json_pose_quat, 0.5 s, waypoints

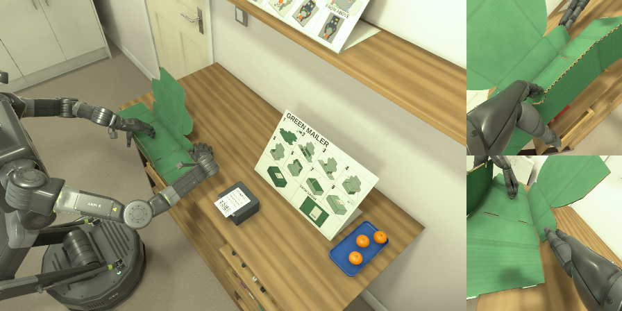R 594 -248 814, -5 22 -98, 51 85 16, 29, tips 55 104 74, 27 144 96, 5 153 102, -18 145 97, -40 123 85. L 460 24 832, 6 -1 -100, -97 22 -6, 96, tips 15 12 123, 21 -106 124, 4 -108 124, -12 -106 121, -27 -101 104. Base. Camera 204 -1021 1932, 38 51 -78, 80 -60 0
{"right": {"position": [0.594, -0.248, 0.814], "rotation": [0.051, -0.259, -0.959, -0.099], "gripper": 0.029, "thumb": [0.055, 0.104, 0.074], "index": [0.027, 0.144, 0.096], "middle": [0.005, 0.153, 0.102], "ring": [-0.018, 0.145, 0.097], "little": [-0.040, 0.123, 0.085]}, "left": {"position": [0.460, 0.024, 0.832], "rotation": [0.020, -0.625, 0.780, -0.022], "gripper": 0.096, "thumb": [0.015, 0.012, 0.123], "index": [0.021, -0.106, 0.124], "middle": [0.004, -0.108, 0.124], "ring": [-0.012, -0.106, 0.121], "little": [-0.027, -0.101, 0.104]}, "base": [0.000, 0.000, 0.000]}

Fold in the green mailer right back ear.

{"right": {"position": [0.593, -0.245, 0.814], "rotation": [0.049, -0.263, -0.958, -0.098], "middle": [0.004, 0.153, 0.103]}, "left": {"position": [0.458, 0.025, 0.822], "rotation": [0.003, -0.625, 0.781, -0.001], "index": [0.021, -0.106, 0.125], "middle": [0.004, -0.105, 0.127], "little": [-0.028, -0.103, 0.103]}, "base": [0.001, 0.000, 0.000]}
